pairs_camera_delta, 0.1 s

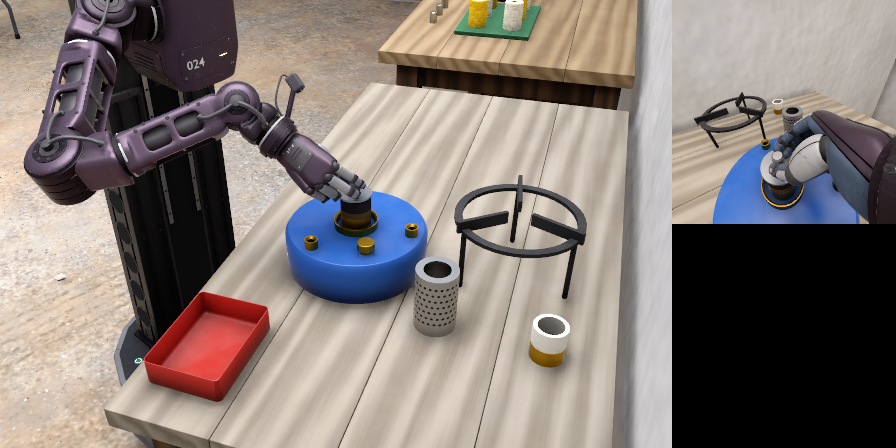R 25 -59 1044, 66 41 63, 42 49 -76, 12, tips 12 25 104, 20 49 105, 5 50 105, -8 34 55, -18 33 50. Base. Camera 1474, -3 -83 -55

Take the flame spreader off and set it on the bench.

position x=+1 y=-1 z=-1 grip=-12 thumb thumb_x=+1 thumb_y=+11 thumb_z=-4 index index_x=-1 index_y=-6 index_z=-2 middle middle_x=-1 middle_y=-6 middle_z=-3 ring ring_x=+0 ring_y=+0 ring_z=-3 little little_x=+1 little_y=+0 little_z=-2 | base forward=+0 left=+0 turn_left=+0.0
